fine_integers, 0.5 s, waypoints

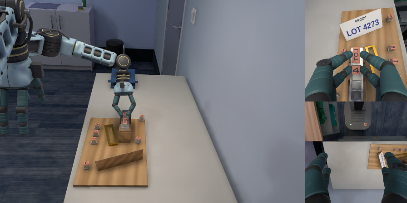R 283 -32 402, 0 0 -100, 0 100 0, 112, tips 19 -66 131, 19 66 131, -19 66 131, -19 -66 131. L 511 371 129, 7 -60 -79, -99 2 -11, 13, tips 19 15 131, 19 -15 131, -19 -15 131, -19 15 131. Camera 508 -535 746, 11 85 -52, 99 -8 8
28306,-3230,40194,1,-31397,26,11170,1857,-6584,13116,1857,6568,13122,-1857,6569,13122,-1857,-6569,13122,51063,37095,12873,18294,-19308,7259,1334,1857,1499,13105,1857,-1456,13120,-1857,-1511,13118,-1857,1515,13114

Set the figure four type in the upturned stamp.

28311,-3231,40192,-3,-31400,24,11170,1857,-6583,13117,1857,6567,13123,-1857,6567,13123,-1857,-6567,13123,50977,37081,12458,18583,-19416,6463,1343,1857,1516,13111,1857,-1515,13075,-1857,-1087,12995,-1857,1086,12990
